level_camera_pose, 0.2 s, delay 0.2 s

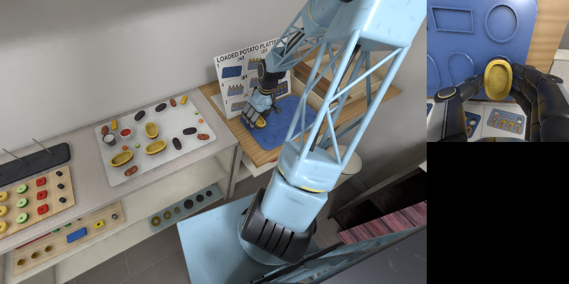R 216 720 638, 0 100 0, -87 0 -49, 52, tips 0 -39 176, 30 34 178, 0 37 178, -30 34 178. Camera 761, 0 82 57, 100 0 0
R554680410500600500413500451052t500500500i500500500m500500500r500500500

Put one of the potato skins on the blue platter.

R554681410500600500413500451058t500497500i500503500m500503500r500503500
